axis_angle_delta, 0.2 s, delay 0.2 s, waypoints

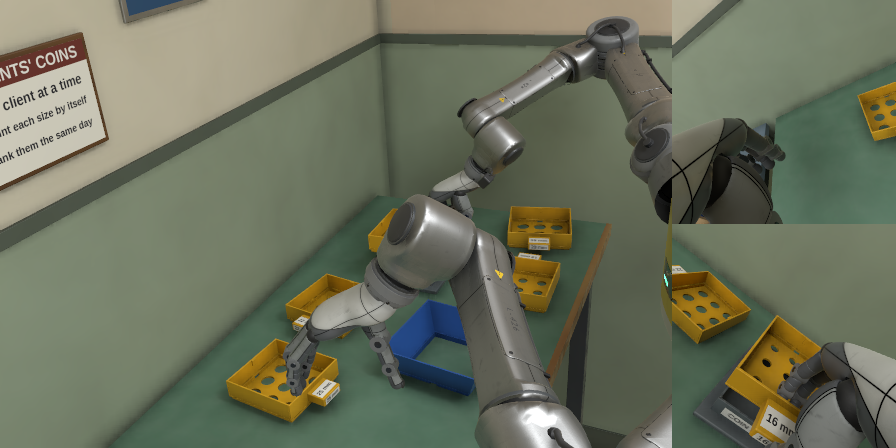R 462 -427 108, -1 0 -100, 94 -33 -1, 32, tips 14 26 134, 26 74 135, 8 75 135, -11 47 60. L 581 215 240, 0 0 -100, -100 0 0, 104, tips 9 10 133, 25 -112 135, 6 -113 135, -11 -113 131. Base. Camera 438 927 807, 17 -88 -44, -98 -14 -10

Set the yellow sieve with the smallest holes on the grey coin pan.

right position: 0.0 -0.2 -0.4; rotation: -0.60 -0.77 -0.22 1.6; gripper: 1.8; thumb: 0.4 4.1 -1.6; index: -0.3 -2.2 -0.8; middle: -0.2 -2.2 -0.9; ring: 0.0 0.0 0.0
left position: 0.0 0.0 0.0; rotation: -0.52 -0.85 -0.03 0.1
base: 0.0 0.0 0.1
